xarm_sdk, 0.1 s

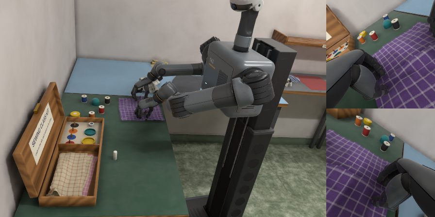R 312 -509 822, 2 13 -99, 98 -18 -1, 35, tips 16 21 124, 26 72 125, 6 73 125, -13 40 67. L 337 -318 817, 0 -14 -99, -98 18 -2, 23, tips 17 -27 124, 25 -67 124, 6 -65 124, -13 -41 67. Camera 715 984 1625, -31 -82 -48, -95 29 12
right.set_servo_cartesian([312.3, -509.1, 821.9, -179.7, -7.8, 79.5])
right.set_gripper_position(312)
right.move_thumb(16.2, 20.9, 123.9)
right.move_index(25.8, 72.4, 125.0)
right.move_middle(5.6, 72.8, 124.7)
right.move_ring(-13.1, 40.2, 66.7)
left.set_servo_cartesian([336.6, -318.2, 817.1, -178.6, -7.8, -100.4])
left.set_gripper_position(204)
left.move_thumb(16.7, -26.8, 123.6)
left.move_index(25.3, -67.0, 124.3)
left.move_middle(5.6, -65.5, 124.3)
left.move_ring(-13.2, -40.7, 66.5)

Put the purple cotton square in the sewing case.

right.set_servo_cartesian([313.9, -509.0, 819.8, -179.7, -7.8, 79.5])
right.set_gripper_position(318)
right.move_thumb(16.3, 20.4, 123.9)
right.move_index(25.6, 72.7, 124.9)
right.move_middle(5.6, 73.0, 124.6)
right.move_ring(-13.2, 40.2, 66.8)
left.set_servo_cartesian([334.9, -318.8, 814.1, -178.9, -7.9, -100.4])
left.set_gripper_position(229)
left.move_thumb(16.1, -24.9, 123.3)
left.move_index(25.4, -67.0, 124.3)
left.move_middle(5.6, -66.7, 125.1)
left.move_ring(-13.2, -40.7, 66.6)
